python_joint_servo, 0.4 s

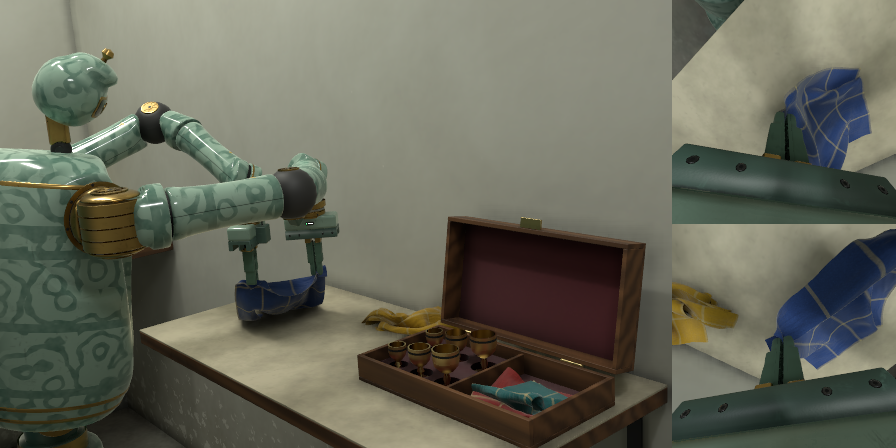R joints 101 14 -93 70 124 -107 43, 585 -70 119, 1 -2 -100, -73 68 -2, 2. L joints 125 -1 -117 94 136 -75 55, 438 -46 129, 0 0 -100, 76 65 1, 2. Torso joints 261. Base. Camera -373 -1504 586, 57 80 -21, 80 -59 -8
right.servo_j([1.764, 0.247, -1.617, 1.230, 2.159, -1.863, 0.756])
right.gripper.move(0.002)
left.servo_j([2.180, -0.014, -2.040, 1.640, 2.366, -1.313, 0.959])
left.gripper.move(0.002)
torso.move(0.261)
base.move(0.000, 0.000, 0.000)

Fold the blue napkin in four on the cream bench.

right.servo_j([1.832, 0.285, -1.612, 1.278, 2.244, -1.924, 0.794])
right.gripper.move(0.005)
left.servo_j([2.241, -0.061, -2.004, 1.597, 2.468, -1.362, 1.033])
left.gripper.move(0.000)
